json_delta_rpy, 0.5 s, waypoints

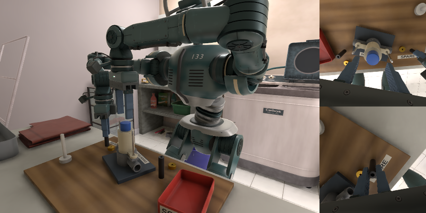R 401 -164 870, 0 1 -100, -67 -75 -1, 15. L 426 7 990, 0 0 -100, -22 -98 0, 57. Base. Camera 714 437 1125, -70 -68 -23, -70 72 0

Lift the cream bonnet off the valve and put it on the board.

{"right": {"position": {"x": -0.3, "y": -0.1, "z": -2.5}, "rotation": {"roll": 0.0, "pitch": 0.0, "yaw": -0.1}, "grip": 0.00}, "left": {"position": {"x": -1.1, "y": 0.6, "z": -10.9}, "rotation": {"roll": -0.2, "pitch": -0.1, "yaw": 0.0}}, "base": {"forward": 0.1, "left": 0.0, "turn_left": 0.0}}
